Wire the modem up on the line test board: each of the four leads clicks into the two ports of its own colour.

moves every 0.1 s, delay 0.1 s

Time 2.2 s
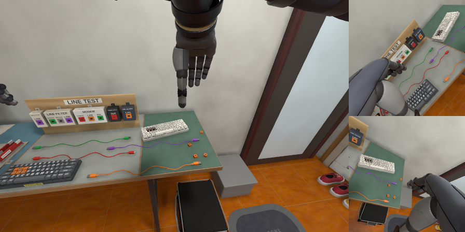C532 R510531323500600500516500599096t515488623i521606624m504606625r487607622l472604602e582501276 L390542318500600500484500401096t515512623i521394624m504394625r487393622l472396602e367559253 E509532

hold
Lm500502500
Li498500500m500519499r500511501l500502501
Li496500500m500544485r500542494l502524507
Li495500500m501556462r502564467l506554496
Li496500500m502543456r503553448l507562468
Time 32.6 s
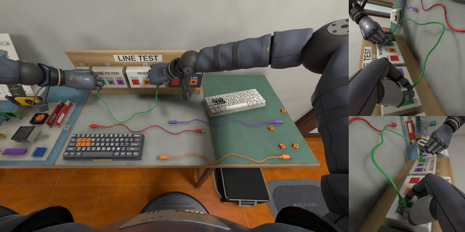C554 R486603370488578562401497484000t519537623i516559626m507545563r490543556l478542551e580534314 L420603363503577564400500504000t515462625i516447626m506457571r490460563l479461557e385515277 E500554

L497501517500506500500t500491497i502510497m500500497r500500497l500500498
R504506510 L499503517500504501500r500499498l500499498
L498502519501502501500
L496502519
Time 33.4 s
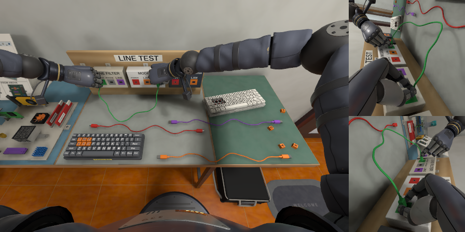C554 R486603371488577562401497484000t519538623i516559626m507545563r490543556l478542551e580535315 L420602366509577563401500513000t522460624i518448626m506456567r491459560l479460554e388516282 E500554

L499506514
hold
hold
R502505506500505499500t500525489i505470486e499495499 L500507510501495500500m500500501r499499501l500500501
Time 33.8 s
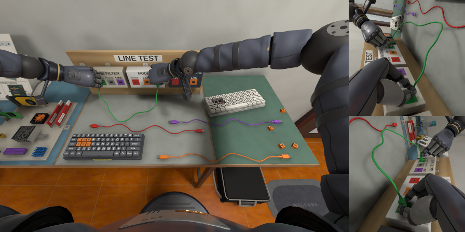C554 R486603371488577562401497484000t519538623i516559626m507545563r490543556l478542551e580535315 L420602366509577563401500513000t522460624i517448626m506456567r491459560l479460554e387515282 E500554

R499504501499509499500t500510497i502488496 L501507504501491500500t494497499i500504498m500500502r499500502l500500502
R498502499499509500500t501499500i500501500 L501507501500491501500t494506500i498494500m500500504r500501503l500501504
R499501498500506501500t501499500i499502500 L501507500500494501500t495512500i498486500m500500506r500502504l500501504
R500500499500504500500t501498500i499503500 L501506500500496500500t496512500i498483500l501501503
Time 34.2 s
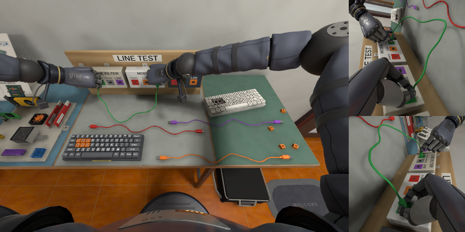C554 R485603368495578563400498494003t518536624i516561626m507545563r490543556l478542551e580535313 L420602364501576564400500502000t518463624i517449626m506457570r490460562l478460557e385514276 E500554

R498500499t501496499i500503499 L499504501t498511500i499483497r500500502l500500502
R498500499500500500500t499492500i500506499m500500503r500498504l500500502 Lt499505500i499492499r500499502
Rt498493500i500505499m500499507r500499504l501498505 Lt500501500i500498500l500500501
Rt497495501i500502500m500497506r500497504l500499503 Lt500499500i500502501
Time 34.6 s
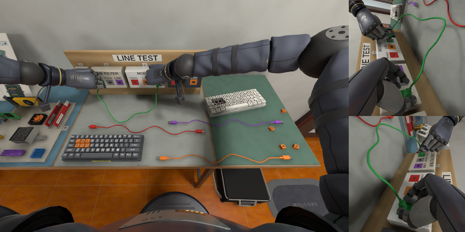C554 R485603367496578563400498496010t519531623i516566626m507545564r490542558l478542552e581537312 L420604363500576564400500500016t515475624i515431625m506456574r490460565l478461559e385515275 E500554

Rt497498501m500499506r500499505l501498505
R501500501i500499500m499501503r500499505l500499504 L501500500
R501500500m499501504 L501500500
R501500500t499500500
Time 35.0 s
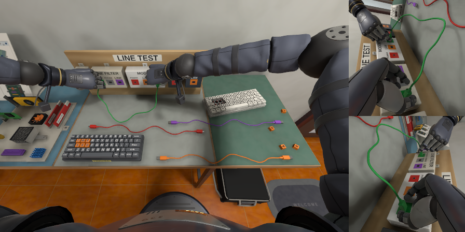C554 R485603368496578563400497496014t516527625i516567626m506544571r490540564l478539558e581537312 L420604363500576564400500500014t515474624i515433625m506457574r490460566l478461560e384515275 E500554

Rm500500502r500500501l501500501
Rm500500502r500500501
hold
R500499499 L500499500
R501491496 L500491496
R502481492 L500481492
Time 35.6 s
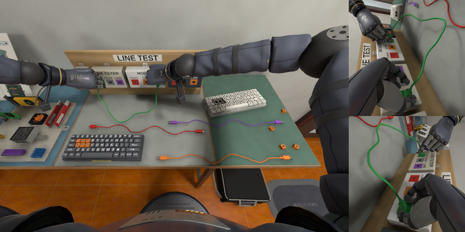C554 R485602367496578563400498496013t515527625i516567626m506544574r490540566l479539559e581537312 L420603363500576564400500500014t515474624i515433625m506457574r490460566l479461560e385515275 E500554

R504472484500502500500 L500472485500498500500
R507467479500505500500 L500468480500496500500
R508472479500510500500 L501473482500491500500
R508481482500515499500e503489496 L501482485499486500500
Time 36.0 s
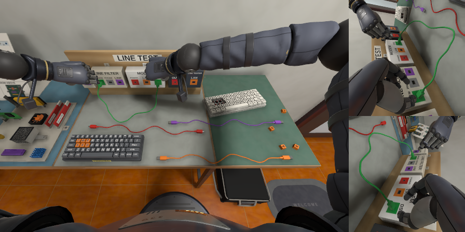C554 R488590360499578563400497502013t515527625i516567625m506544574r490540566l479539559e585531310 L420591356497576565400500495014t515474624i515433625m506457574r490460566l478461560e385506267 E500554

R508487485500518499500 L500488487499484500500
R508488485500518500500 L499490487500484500500
R510490483500518500500 L500492487500484500500
R512492482500518499500 L500494486500484500500
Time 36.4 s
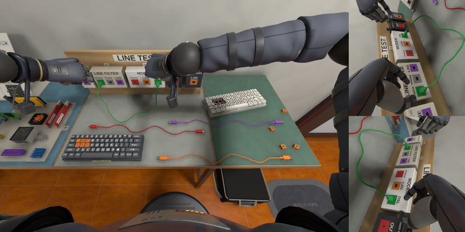C554 R492584353516578561404498528013t515527625i516567625m506544574r490540566l479539559e586527309 L419585350482576562404500471014t515474624i515433625m506457574r490460566l479461560e385500256 E500554

R513494483500518499500 L500497486499484500500
R514497484500518499500 L499500487499484500500
R515500484500518499500e490491500 L499502488500484500500
R515502484499517499500e490491500 L500504488500484500500e487515492
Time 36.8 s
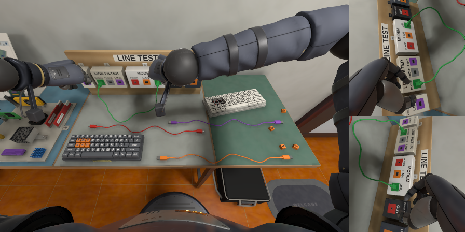C554 R499582345532577554415498553013t515527625i516567625m506544574r490540566l479539559e583524309 L418584344467577555414500448014t515474624i515433625m506457574r490460566l479461560e383500250 E500554

R516503484499517499500 L499506488500485501500e487518497
R517505484500518500500 L499508489500484501500
R517508485500518500500 L499510490500484500500
R517511487500518499500 L498512491500484500500
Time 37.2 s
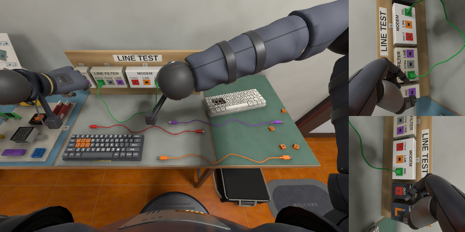C554 R507584338546578544433498574013t515527625i516567625m506544574r490540566l479539559e579522309 L418588339455577545429500429014t515474624i515433625m506457574r490460566l479461560e377508248 E500554

R518513487499518499500 L498514492500484500500
R518514488499518499500 L498516492500484500500
R518517488500518499500 L498518492499484501500
R517518489500518499500e489510505 L498519494499484501500
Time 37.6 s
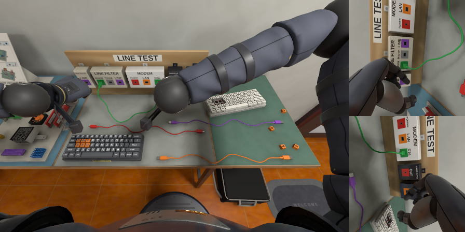C554 R515590331556577529455499589013t515527625i516567625m506544574r490540566l479539559e575524311 L416594334445577533449500414014t515474624i515433625m506457574r490460566l478461560e375514254 E500554

R517520490499518499500e489507504 L498520495500484500500
R516521492500517499500e486502502 L498521495500484500500
R514522493500517500500e486502502 L498521496500484500500
R513524493500518500500e485502502 L498521497500484500500
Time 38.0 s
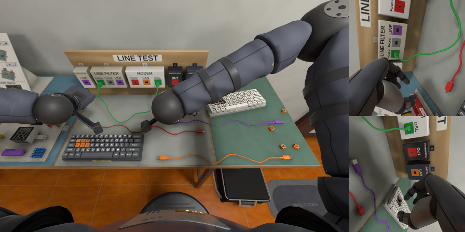C554 R523599327563577513480499598013t515527625i516567625m506544574r490540566l479539559e570527313 L415603331439577518471500404014t515474624i515433625m506457574r490460566l479461560e379517267 E500554

R513527495500517499500e488508504 L499522497500485501500
R511528496500515499500e491516505 L499523498500486501500
R509528496499510500500 L499522499500491500500
R507527497 L500520498
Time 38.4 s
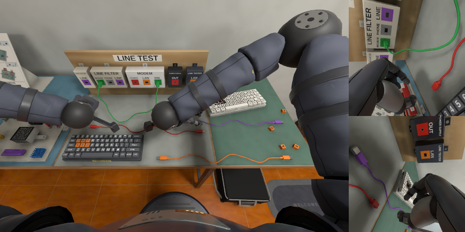C554 R528611324564576497505500600013t515527625i516567625m506544574r490540566l479539559e564532314 L414613330436577504493500400014t515474624i515433625m506457574r490460566l479461560e386520281 E500554

R503521498 L500514498
R501515499 L499509499
R500508499 L499505500
hold
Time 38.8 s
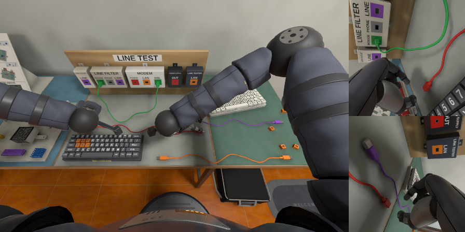C554 R529619323564576496506500600013t515527625i516567625m506544574r490540566l479539559e563538315 L414619329436577504494500400014t515474624i515433625m506457574r490460566l479461560e388525286 E500554

R500500500
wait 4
R500499500
hold
hold
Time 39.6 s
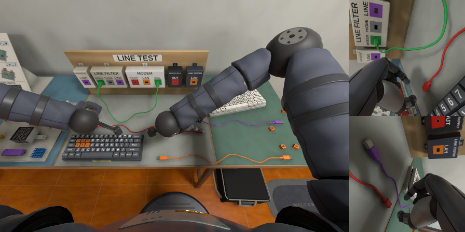C554 R529619323564577496506500600013t515527625i516567625m506544574r490540566l479539559e563539315 L414619329436577504494500400014t515474624i515433625m506457574r490460566l479461560e388525286 E500554

hold
R500506500 L501506500
R500513500501499500500 L501513500
R501518500 L500517501
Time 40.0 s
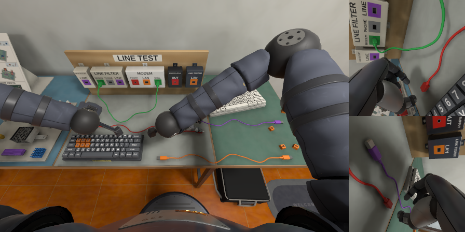C554 R529621323564577496506500600013t515527625i516567625m506544574r490540566l479539559e563539316 L414621330436577504494500400014t515474624i515433625m506457574r490460566l479461560e388526287 E500554

R501519500 L500518501
R500516500 L500516500e510506512
R500512500t500505500i500496500 L500512499t500496500i500503500e511501511
R501509499i500495500 L500508500i500504500e511501509
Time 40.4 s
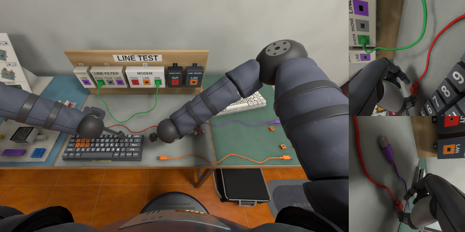C554 R529628323564576497505500600013t515527625i516567626m506544574r490540566l479539559e562545316 L414628330436577504494500400014t515473624i515433625m506457574r490460566l479461560e391530291 E500554

R500506499t500505500i500495500 L500505500t500496500i500504500e509498507
Rt500505500i500494500 L500502500t500496500i500505500
Rt501505500i501494500 L500502499500500500500t500496500i500505500
Rt501506500i501493500 Lt500496500i500506500
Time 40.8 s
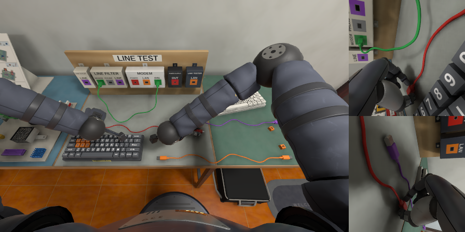C554 R529630323564576497505499600006t514533625i515563626m506544575r490540566l479539559e561547316 L414630330436577504494500400007t515469624i515436626m506457574r490460566l479461560e394529294 E500554

R500501500t500506499i501491499 L500501499t501496500i501507500
Rt500506500i501490499 Lt500496500i501508499
Rt501505498i502491497m500500499 Lt500496500i501510499
Rt502511496i503485495m500500497r500500498l500500498 Lt500499499i501507498
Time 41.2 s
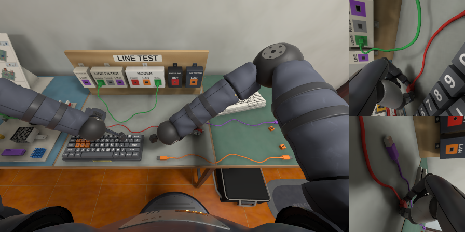C554 R529630323564576497505499600002t514536625i515561627m506544575r490540566l479539559e561547316 L415630330436577505494501400003t515465625i515438627m506457574r490460566l479461560e394529294 E500554

Rt503517493i504480492r500500497 Lt501493497i502512496m500500499r500500499l500500499
R500500499t502517494i504479492m500500497l501500497 L499501498t502487495i503518493m500500497r500500497l501500497
R500495499m500500497r500500497 L499495498t502483494i503520493
R500487499m500500497r500500497l501501498 L499487499m500500497r500500497
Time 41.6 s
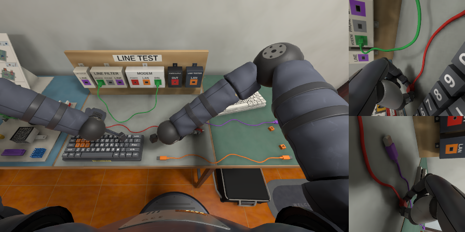C554 R529630323564576497505499600000t515537624i517560627m506544571r490540563l479539557e561546316 L414630330436577504494500400001t515465624i516441626m506456572r490460564l479461558e394529294 E500554

R500476500t502514495i501482493m500500497l500500498e503482498 L500476500t501488497i502513496m500500497r500500497l501500497
R500468500t502510497i500487496m500500497r500500497l500500498e505475497 L502467500t501492498i502508497m500500497
R499458501500499500500t502508498i500489497m500500497l500500498e508469495 L503458501m500500497r500500497
R498452502500497500500m500500497r500501497l500501498 L504452501500502500500i501508497m500500497r500500497l500500498
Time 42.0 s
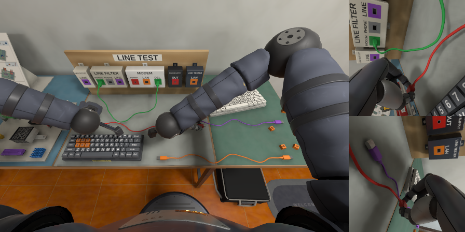C554 R529618323564577497505500600001t515536625i516560626m506544568r490540560l479539554e563539315 L415618330436577504494500400002t515466624i516442626m506456569r490460561l479461555e392522289 E500554

R497454502499491500500m500500497 L505454501500509500500m500500497
R497459502499485500500t502510497i501490497l500501499 L506459501500514500500
R496463502500482500500 L507463501500516500500m500500497r500499499l500499499
R496465504500482500500t502511497r499502499l500501499 L508466502499517500500e490483463
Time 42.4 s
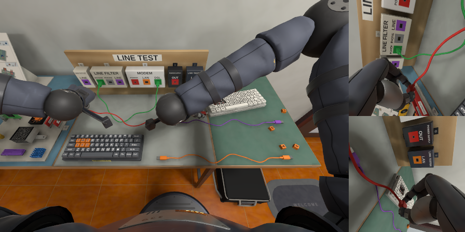C554 R528598325564577507488500599002t515535625i516559627m506544564r490541558l479541553e569525312 L417598331437577514479500402002t515466624i516441626m506456566r490460558l479461553e387510274 E500554

R495469505500482500500 L510469503499517500500e493485466
R494472506500482500500 L511471504500517500500m500499500r499498499l500499499
R494475507500482500500 L512475505500517500500
R493478508500482500500 L513478505500516500500
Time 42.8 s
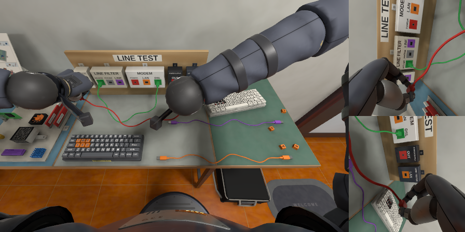C554 R525585328559577525461500592002t515535625i516559627m506544564r490543557l478542552e578515306 L422585333443577529454499411002t515466624i516441626m506456564r490459557l479459552e383504259 E500554

R493482509500482500500e521491488 L515482506500516500500
R493485509499482500500i501489496 L516485507500517500500
R492488510499482501500t502513496i501488496m500501499 L516488507500517500500
R491492511500482501500t502511496i501489496 L516492507500517499500t502490497i502509497m500500499
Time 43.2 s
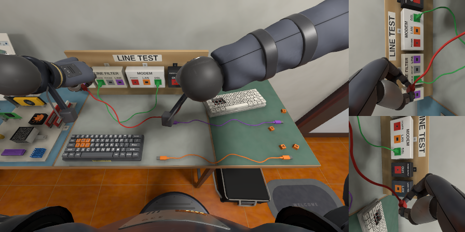C554 R521577332550577540437501578002t515535625i516559626m506544564r490543557l478542552e587511301 L429577336452577543433499426002t515466624i516441626m506455564r490458557l478459552e383501251 E500554

R491496511500482500500t502513496i502488496r500501499 L517496508500517499500t502488497i502511497r500499499
R491499511500482500500t501514495i502486495l500500499 L517499509500517500500t502490497i502509497
R491502512500482501500t502516495i503484495 L517502510500516500500t501491497
R492505512499482501500t502517494i503483494m500500499e515510496 L518505509499516500500t501491497i501510497
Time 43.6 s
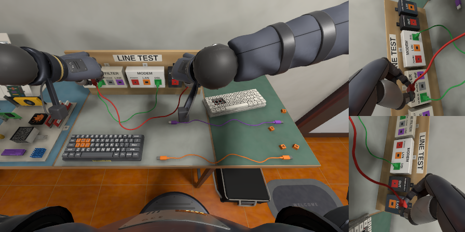C554 R517576338537577552418501558002t516536625i516559626m506545563r490543556l478542551e595514299 L437576340465577553416499446002t516465624i516441626m506455564r490457557l478459552e385498251 E500554

R492508513499482501500t502519493i503481493e513510497 L518507509499517499500t501492497i501509497
R492511513500482501500 L517510510500517499500
R492513513500482500500 L515513510500517500500t501490497i501511497
R492515513499482500500 L514515511500517500500t501491498i501509498
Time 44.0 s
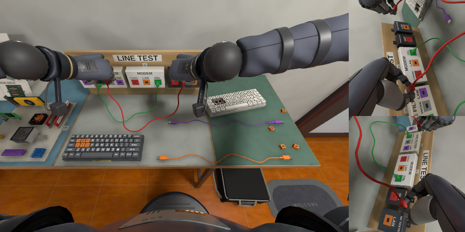C554 R512580344521578559406501533001t516536624i515559626m506545563r490543556l478542551e601519298 L445580345480577560405499469002t516465624i516441626m506455564r490457556l478459552e389496258 E500554

R493517513499482500500 L514516511500517499500
R493519513500482501500 L514518511500516499500
R493522515500485501500 L514523513500514500500
R493526517500489500500e491509509 L515527516500511500500t501491497i501510496
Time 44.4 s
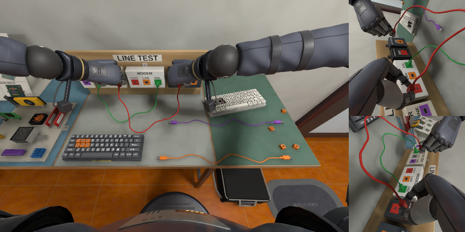C554 R508588350505578562400501507001t516536624i515559626m506545563r490543556l478542551e603524299 L452587350495578563400499493002t516465624i516441627m506455563r490457556l478459552e393498269 E500554

R492528519500493500500t501515495i503483494e488511511 L513527518
R493526519t500510497i502488496e488515512 L510525518
R496520516t500509498i502490497e491513509 L506520515t501489497i502511497
R498514513m500500501e494509506 L503514512t501487496i502513496
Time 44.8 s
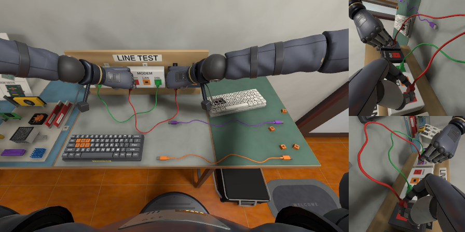C554 R505599358499578562400501498002t515536625i516559626m506545563r490543556l478542551e599530303 L458599357500578563400499500002t516465624i516441626m506455564r490457556l478459552e395508282 E500554

R499509509t501510497r500499500l501500501e495505504 L502508509t501489497i502512497m500500499l500499499
R500505506r500499501 L501505507t501492497i501509497
Lm501500500
R500500501 L500500500500501500500m500500501l501501501
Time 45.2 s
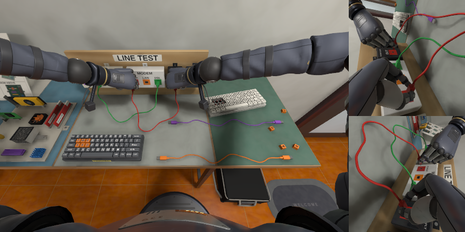C554 R505603362500578562400501498002t515535625i516559626m506545564r490542557l478542552e596532305 L458603361500578563400499500002t516465624i516441626m506455563r490457556l478458551e395513287 E500554

hold
hold
L500500500
hold
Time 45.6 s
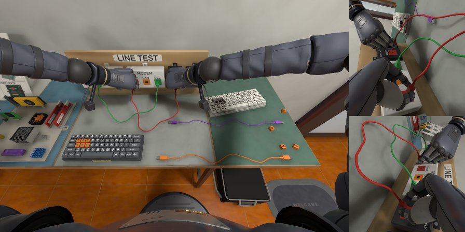C554 R505603362499578562400501498002t515535625i516559626m506545564r490542557l478542552e596532305 L458603361500578563400499501002t516465624i516441626m506455564r490457556l479459552e396512287 E500554

hold
R500499502500502501500 L501500504500501500500
R500499505i501491497m500499501 L501500508500502499500t500493498i501508498m500500501r500501501
R500499506500502501500t501509497 L501500508
R500499505501501500500i501492497m500499502r500500501l500499501 L500500506500501500500l500500501
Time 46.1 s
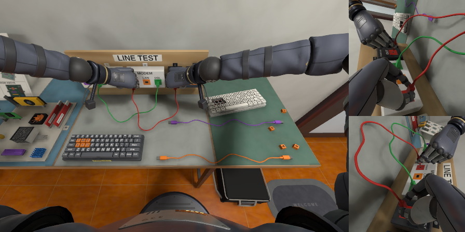C554 R505603363500578562400500500002t515535625i516559626m506545564r490542557l478542552e596533306 L459603363502578563400500503002t516465624i516441626m506455564r490457557l479459552e397512288 E500554

R500500503t501508498 L499499504i501508498m500501501r500500501
R500500503i501492498 L500499504t501494499
R500500504m500500501l501500501 L500500504m500501501r500500501
R500500504 L500500504
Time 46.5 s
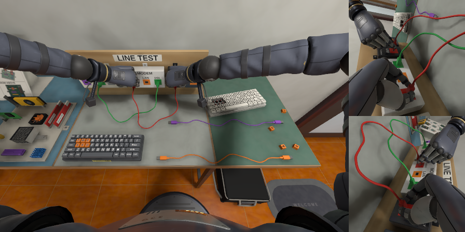C554 R505603365501578563400500501002t515535625i516560626m506544566r490542558l478541553e596533306 L459603365502578563400500504002t516465624i515441626m507456565r490458558l478459553e399512290 E500554

R500500504 L500500504t500492498m500500501
R500500503t500509497i501490497r500499501 Lt499491497i501509497m500499500
Ri501489497m500500499r500499500 Lt499490497i502510497m500499499r500500499l500500499
Rt500511496i502488496m500500498r500500499l500501499 Lt499489496i502512496m500499498r500499498
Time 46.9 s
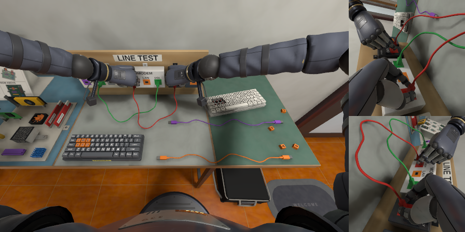C554 R505602366500578563400500501001t516536625i516560627m506544566r490542558l479541553e595533307 L459603366502578563400500504001t517465624i516441626m507456566r490458558l478459553e400512291 E500554

Rt500514495i503484494 L499500503500500500500t499486495i502516495
R502501503500499500500t501523491i504476490 L499500504500501500500t500477491i504524490
R502501504500498500500t502530487i505470486 L499501505500502500500t501473488i506529487
R502501506500497500500m500501499r500501499l500500499 L498501506500502500500t501472488i506529486m500500499
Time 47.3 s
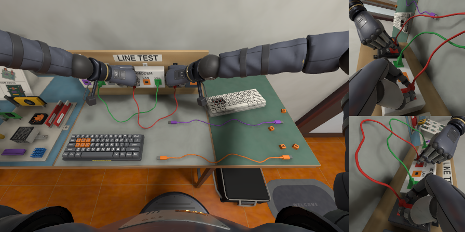C554 R505603366500578563400500500001t516536624i518559626m506544564r490542558l478542552e595532307 L459603366503578562400500504001t517464624i516441626m507455564r490457557l478459552e400511291 E500554

R501501507500496500500 L498501508500503500500l500499499
R502502509500497500500t504529487m500501499r500501498 L497501509500503500500r500500499e503502504
R502502510500497500500e494491500 L497502511501503501500e501504504
R503503511500497500500e494493500 L497503511501503501500e501505504
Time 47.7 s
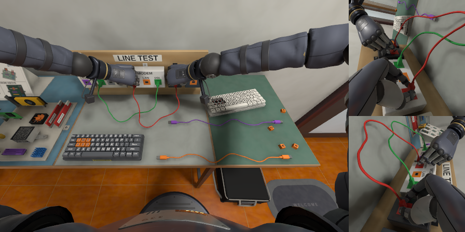C554 R505603368497578563400500495000t516536624i517559626m506545563r490543557l478542551e593528307 L459602368506578562400501509000t517464624i516441626m507455563r490457556l478458551e402511293 E500554

R503503512500498500500e494495501 L497504512500503500500e501505504
R502504512500499500500e497500501 L498504512500501500500e500506504
R501505511e500505502 L498504512t498474488i506530486e498505502
Re502506501
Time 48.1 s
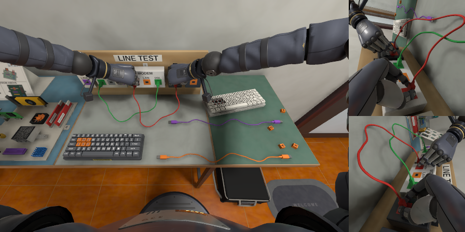C554 R505603369494578562400499491000t518537624i517559626m506545563r490543556l478542551e591526308 L459603369509578562401501514000t519463624i516441626m507455563r490457556l478458551e402513294 E500554

L498504511
R502504510
hold
Rt500528488
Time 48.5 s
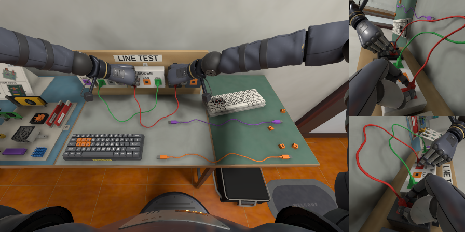C554 R505603369494578562400499491000t518537624i517559626m506545563r490543556l478542551e592528308 L459603369509578561401501514000t519462623i515440626m507455563r490457556l478458551e401513294 E500554

Lt496475489i506531485
hold
hold
R501503506500503499500 L499502508501496501500
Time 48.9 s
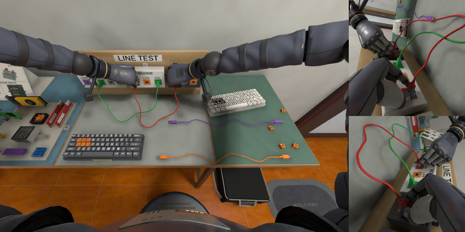C554 R505603369494578562400499491000t518537624i517559626m506545563r490543556l478542551e592528308 L459603369509578562401501514000t519462623i516440626m507455563r490457556l478458551e401513294 E500554

R499502502500507499500 L500501504501492501500
R499500500500509500500t500520492i503478491 L500500502500491500500t496482493i504523491
Rt501506498i501494498 L500500502t499494498i501507498
R500500500500502500500t501499500i500501500 L499500501t501500500i500499500
